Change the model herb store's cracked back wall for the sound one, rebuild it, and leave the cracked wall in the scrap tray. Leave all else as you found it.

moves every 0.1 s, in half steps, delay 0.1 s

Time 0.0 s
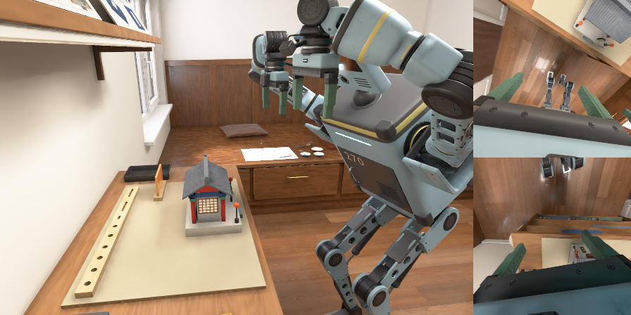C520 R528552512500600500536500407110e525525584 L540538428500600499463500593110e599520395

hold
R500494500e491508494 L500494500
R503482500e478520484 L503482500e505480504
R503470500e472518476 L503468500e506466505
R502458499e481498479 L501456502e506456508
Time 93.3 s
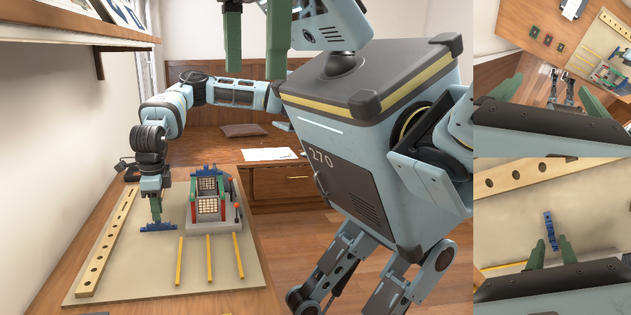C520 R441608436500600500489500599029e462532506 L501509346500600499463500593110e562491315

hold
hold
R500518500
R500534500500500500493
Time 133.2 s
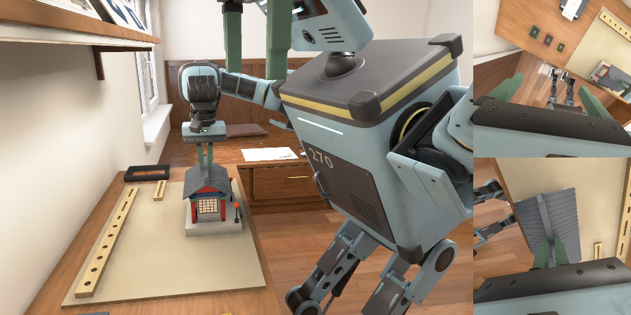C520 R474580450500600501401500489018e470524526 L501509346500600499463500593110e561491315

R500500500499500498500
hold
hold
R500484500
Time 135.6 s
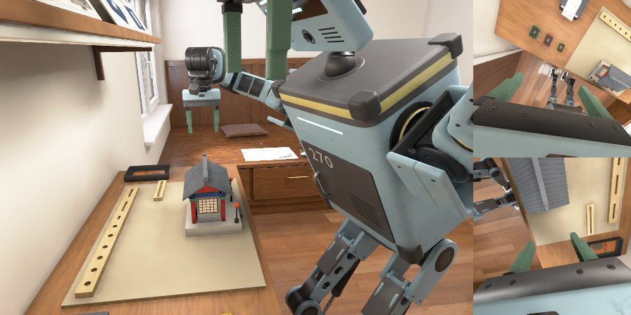C520 R470563487500600500401500489070e493530557 L501509346500600499463500593110e561491315

hold
hold
hold
hold
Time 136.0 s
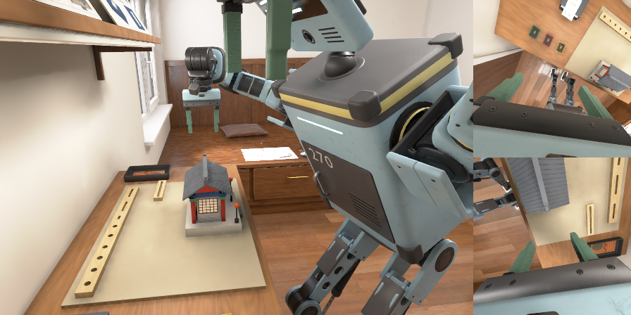C520 R470563487500600500401500489070e493530557 L501509346500600499463500593110e561491315

done
